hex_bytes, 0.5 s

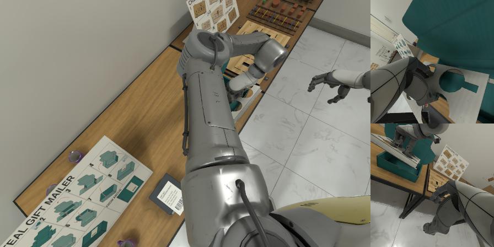R 528 615 392, 0 100 0, -61 0 79, 66, tips 12 10 134, 25 92 136, 6 92 136, -11 43 71. L 186 667 413, 5 98 -16, 96 -1 28, 24, tips 15 -30 133, 26 -71 135, 7 -69 134, -11 -47 60. Base. Camera 1548, -4 91 41, 100 4 0

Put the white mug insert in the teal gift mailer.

8008018008008008005BF800800800800800800800800800800800800A0079981E8077F8815EAD7F480B7FF800800800800800800800800800800800800
